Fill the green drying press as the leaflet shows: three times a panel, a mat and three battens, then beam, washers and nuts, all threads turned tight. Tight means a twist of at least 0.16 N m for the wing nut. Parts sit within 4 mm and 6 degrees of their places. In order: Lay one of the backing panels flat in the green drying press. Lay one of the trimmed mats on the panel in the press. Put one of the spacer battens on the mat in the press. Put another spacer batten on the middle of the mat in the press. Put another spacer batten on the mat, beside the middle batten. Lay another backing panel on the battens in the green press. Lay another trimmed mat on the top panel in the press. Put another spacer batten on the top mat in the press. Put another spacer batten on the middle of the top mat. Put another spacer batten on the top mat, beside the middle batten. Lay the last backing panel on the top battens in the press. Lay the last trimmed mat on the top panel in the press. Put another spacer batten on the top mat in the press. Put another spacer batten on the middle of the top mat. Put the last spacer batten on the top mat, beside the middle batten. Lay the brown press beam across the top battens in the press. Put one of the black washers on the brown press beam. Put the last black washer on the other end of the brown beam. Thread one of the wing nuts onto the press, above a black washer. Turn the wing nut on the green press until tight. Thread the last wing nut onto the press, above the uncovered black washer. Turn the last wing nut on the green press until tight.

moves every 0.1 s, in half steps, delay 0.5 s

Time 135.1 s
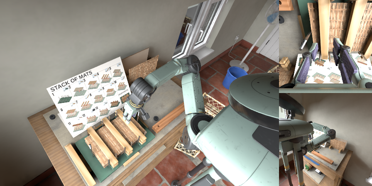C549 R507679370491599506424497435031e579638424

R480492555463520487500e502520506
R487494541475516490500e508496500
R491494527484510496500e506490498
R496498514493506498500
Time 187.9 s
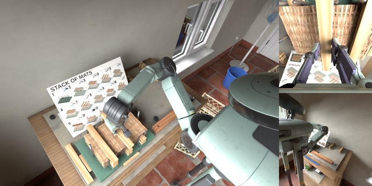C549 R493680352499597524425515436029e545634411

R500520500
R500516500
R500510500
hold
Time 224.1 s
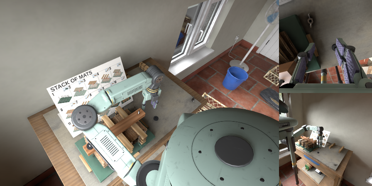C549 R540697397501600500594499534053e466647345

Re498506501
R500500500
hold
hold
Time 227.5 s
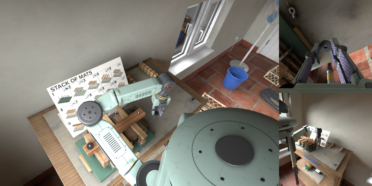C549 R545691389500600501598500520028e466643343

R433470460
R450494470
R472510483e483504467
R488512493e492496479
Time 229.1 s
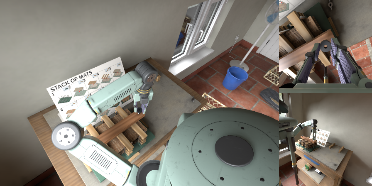C549 R520674377500600500598500520028e454642323

hold
hold
R500500500500500500514
hold
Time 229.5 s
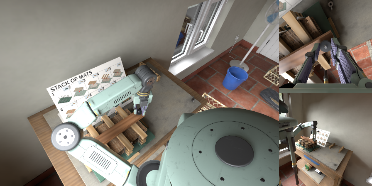C549 R520679377500600500598500520028e453644322

hold
hold
hold
hold
R500488500
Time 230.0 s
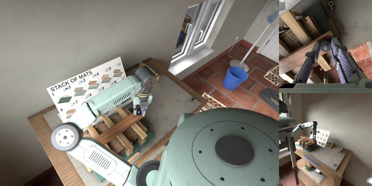C549 R520679377500600500598500520033e453644322

R500466500
R500454506
R501460518498502501500
R502484539487502499487e524494543
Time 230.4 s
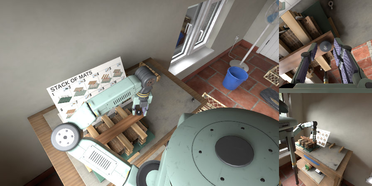C549 R520679377500600500598500520042e453644322

R502514560470500496500e535510575
R504544574459492495500e545516587
R508568573459478495500e545508573
R506584565479468498500e527512544
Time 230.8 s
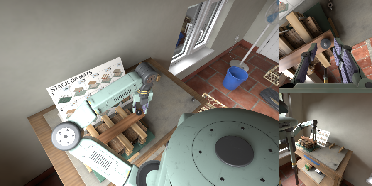C549 R520671378500600500598500520042e455640324

R498598559507464504500e499520513
R491600550529472508500
R486592539541484512500e468530476
R489572528539494512500e470528475
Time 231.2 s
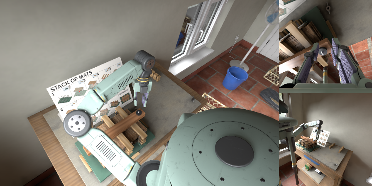C549 R520676391504597477597502523029e464642340

R492550517527500507500
R496530507514502504500
hold
R500504500502500499500
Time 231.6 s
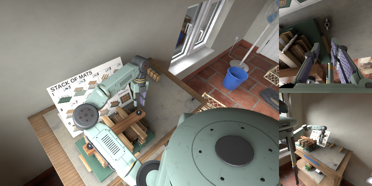C549 R520696403505598484590502544029e462647340

hold
hold
R501516498500498500500
R501534498500496500500
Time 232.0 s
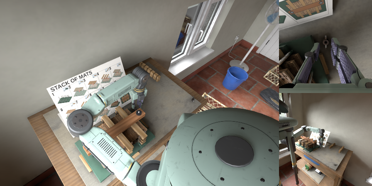C549 R518706406500600500590500545029e459650338

R499540498
R500532500
R501520498
R500506500500500500471
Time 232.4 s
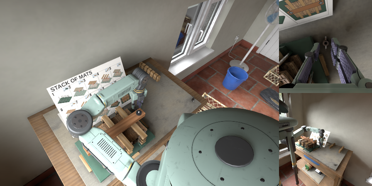C549 R518706406500600500589500545029e459651338

hold
hold
hold
hold
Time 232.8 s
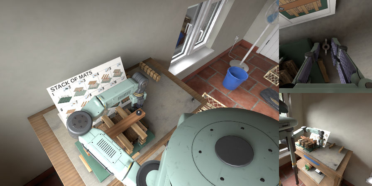C549 R518714405500600500589500546029e458654338

hold
hold
hold
R500496500
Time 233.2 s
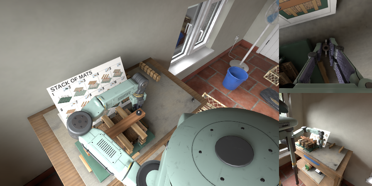C549 R518714406500600500589500546016e458654338

R500470500
R499440496500496500500
R492412486500480500500
R482394472501462498500
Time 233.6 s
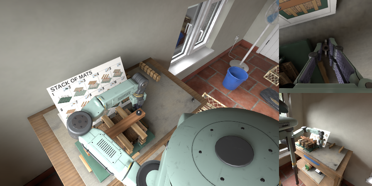C549 R518714406500600500589500546015e458654338

R468398453501450496500
R457406435498440494500e479454419
R450424425496438495500e474474414
R442436419497438497500e467498412
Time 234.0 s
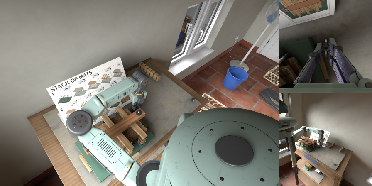C549 R518705405500600500587500549015e459648336

R436448412497438497500e470498400
R433458407497438497500e481488385
R432470405496438499500e493482377
R431478403496436501500e502486373
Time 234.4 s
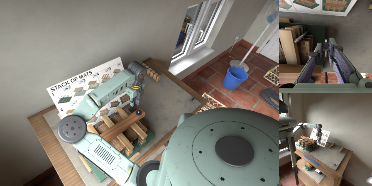C549 R509682391504600502557496582015e454638319

R430482399496436501500e510490371
R430482399494438502500e520492376
R430480397494436502500e530494377
R437478401494438502500e537494388
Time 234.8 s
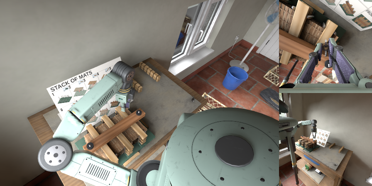C549 R497673374505600503519496598015e450636294

R443480408494442502500e539498400
R451488420496452501500e546490412
R466506445496468501500e539492437
R481520468496480501500
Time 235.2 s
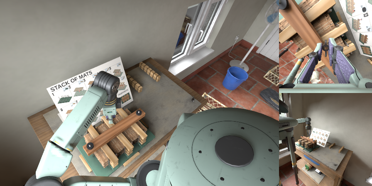C549 R481668350502600502467498594015e454635266

R490518488
hold
hold
hold
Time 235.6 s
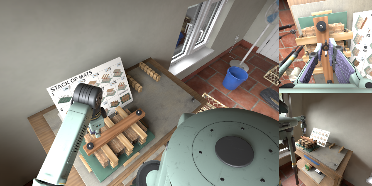C549 R471665334501600501438500578015e463634248

R492512494
R484524486
R486528485
R492524492
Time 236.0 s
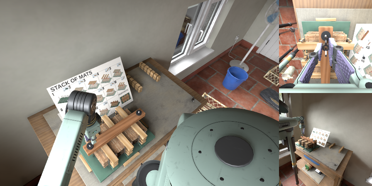C549 R469668332501600500434501575015e464634246

R495520497501500502500
R499518498
R500510500
R500504500
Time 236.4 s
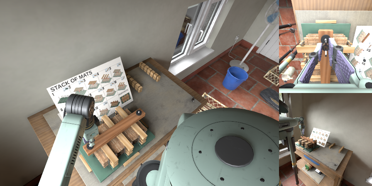C549 R467673329501600500434501575015e463637243

hold
hold
R500504500500550500500
R498504501500600500500e474536511
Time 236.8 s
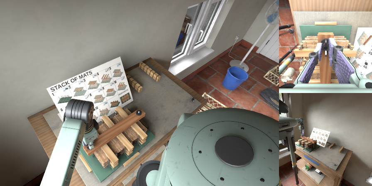C549 R467675329500600500434500575015e463639242

R498504501500618500500e487518506
R498504501500622500500e498504501
R498504501500620500500e498504501
R499504502500620500500e498502501
R501504502500622500500e497502503
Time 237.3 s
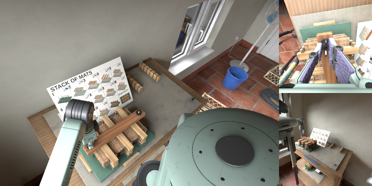C549 R467675329500600500463500593015e460643244

R501504502500622500500e503496497
R501504502500622500500e504494499
R501504502500620500500e499502502
R501504502500618500500e495506504
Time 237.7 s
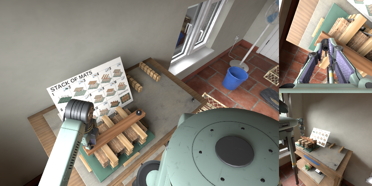C549 R466675329500600500558500581015e460643244

R502504501500622500500e497504503
R502504501500620500500e498502501
R502504501500622500500e500502500
R502504501500622500500e500502500
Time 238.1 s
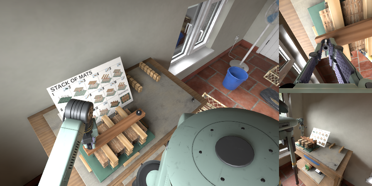C549 R466675329500600500599500517015e460643244

R502504501500622500500e499502498
R504504499500622500500e503496497
R504504499500620500500e505494496
R504504499500620500500e501500498
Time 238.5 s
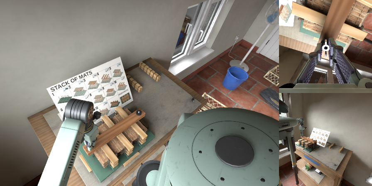C549 R466675330500600500568500427015e460643244

R504504499500622500500e497506503
R502504499500622500500e496508501
R501504498500622500500e496510501
R501504498500620500500e482530509
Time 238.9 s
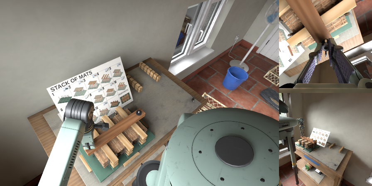C549 R467675330500600500485500401015e460642244

R501504498500614500500e484526509
R501504498500574500500
hold
hold
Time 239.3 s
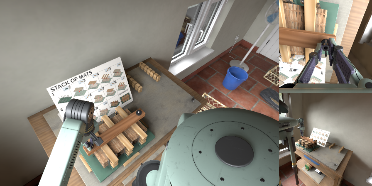C549 R467675329500600500414500449015e460644244

hold
R499504498498502501538
hold
R500502500500500500500
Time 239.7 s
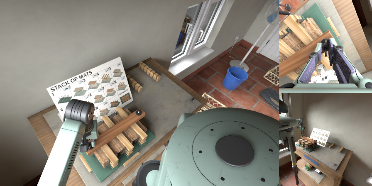C549 R467675329500600501401500489015e457648246

hold
hold
hold
hold
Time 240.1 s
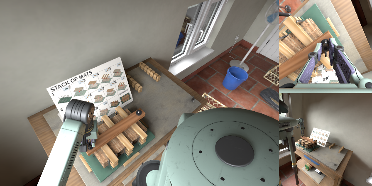C549 R467676329500600500400500490023e457648246

hold
R502498499500474500500e516476491
R502496499500426500500
R500496500500392500500e551428475
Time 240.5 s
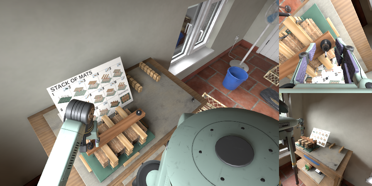C549 R467676329500600500401500490053e457648246

R501498502500382500500
R499500502500380500500e532458489
R500500500502380499500e509492495
R498500501502380499500e501502498
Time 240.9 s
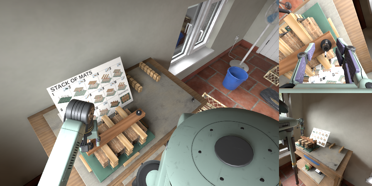C549 R467675329500600500410500455053e460643244

R498500501500382500500e498502501
R500500500500380500500e496504501
R500500500500378500500e498502501
R498500501500380500480e500500500
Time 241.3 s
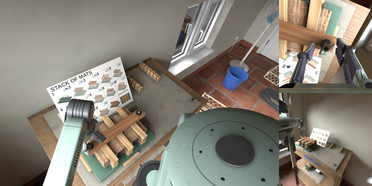C549 R467675330500600500469500405053e468633241

R498500501500380500500e498502501
R500500500500410500460e504496499
R500500500500456500460
R500500500500488500460
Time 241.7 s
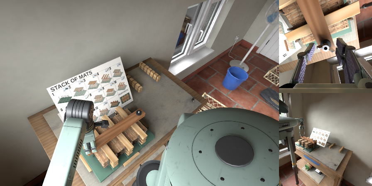C549 R467675330500600500554500416053e467633241

R500500500500498500465
hold
hold
hold
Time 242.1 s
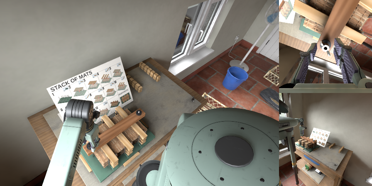C549 R467675330500600500594500465035e468632241

hold
hold
hold
R500500500500528500500
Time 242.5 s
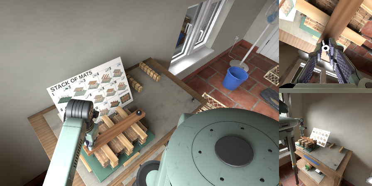C549 R466675330500600500594500466016e468632241

R500500500500576500500
R502500499500608500500
R502500499500618500500e463548516
R502500499500618500500e489516505
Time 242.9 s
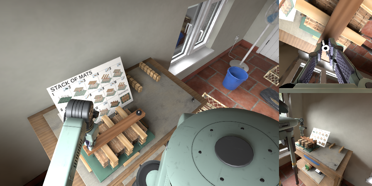C549 R466675330500600500594500466016e468632241

R502500499500620500500e498502501
R502500499500618500500e498504501
R502500499500620500500e498504501
R502500499500620500500e499504502
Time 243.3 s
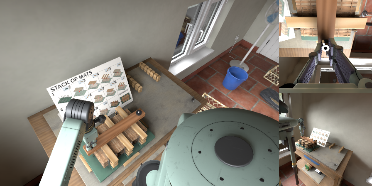C549 R467675330500600500540500408016e460643244

R502500499500620500500e498504501
R502500499500616500500e498502501
R502500499500606500500e486520510
R502500499500576500500
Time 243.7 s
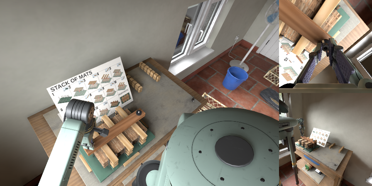C549 R467675329500600500454500411016e459644244

R502500499500538500500
R502500499500510500500
hold
hold
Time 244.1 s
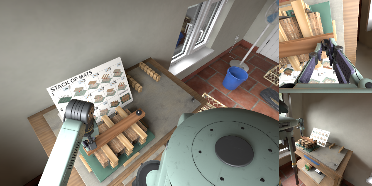C549 R467676329500600500406500465016e458646245

R502500499500500500538
hold
hold
hold
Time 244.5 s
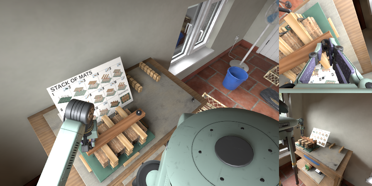C549 R467676329500600500402500481016e456649246

hold
hold
hold
hold
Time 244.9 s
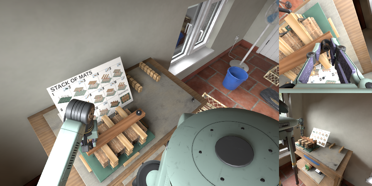C549 R467676329500600500402500482032e456649246

R500500500500474500500
R500500500500426500500e532450481
R501500502500394500500
R501498502500384500500e558422476
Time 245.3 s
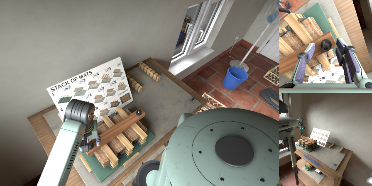C549 R467676329500600500402500481054e456649246

R500500500500384500500e541448484
R498500501502380499500e519480493
R499500502502382499500e498504499
R498500501500382500500e496506501
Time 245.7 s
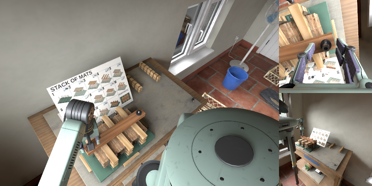C549 R467676329500600500428500431054e462640243

R500500500500382500500e500500500
R500500500500382500500e504496499
R498500501500380500500e496504501
R498500501500382500500e496506501
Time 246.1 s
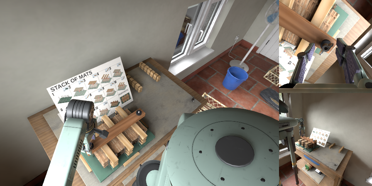C549 R467676330500600500507500400054e467634241

R500500500500384500500e502498499
R500498500500382500500e504494499
R499500498500382500500e503496497
R498500499500380500500e499502498
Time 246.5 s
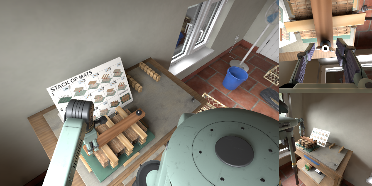C549 R467676330500600500575500434054e467634241

R499500498500380500500e498504499
R500500500500382500500e498504501
R500500500500382500500e500502500
R500500500500382500500e502500499
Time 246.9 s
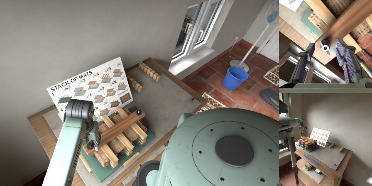C549 R466676329500600500596500527054e467633241

R499500498500380500500e498502501
R501500498500382500500e496504501
R502500499500382500500e500500500
R500500500500382500500e506494498
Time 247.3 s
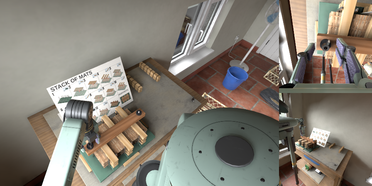C549 R466676329500600500551500586054e467634241

R500500500500380500479e512486499
R502500499500380500500e529464494
R502500499500410500460e528468494
R502500499500458500460
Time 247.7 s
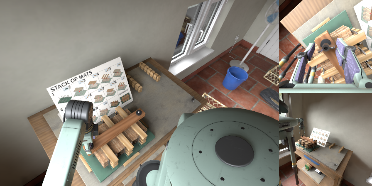C549 R467676329500600500455500589054e467634241

R500500500500488500460
R500500500499500498465
hold
hold
